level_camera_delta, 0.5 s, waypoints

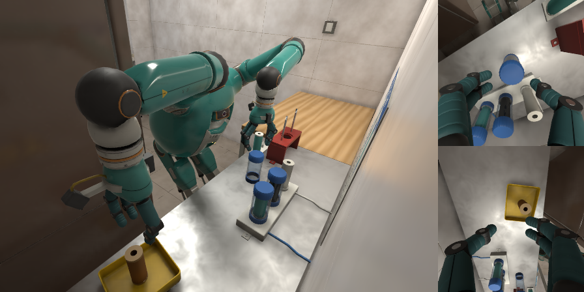R -127 331 255, 0 100 -1, -78 1 62, 49, tips 0 -33 145, 12 32 146, -12 33 146. L 162 399 676, 1 100 0, 93 0 36, 64, tips 0 42 145, 12 -40 146, -12 -40 146. Base. Camera 565, 3 52 85, 100 -5 0

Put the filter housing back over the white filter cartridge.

R500500500500500500501t500500500i500500500m500501500 L501529498500500500501t500500500i500500500m500500500 B500500500
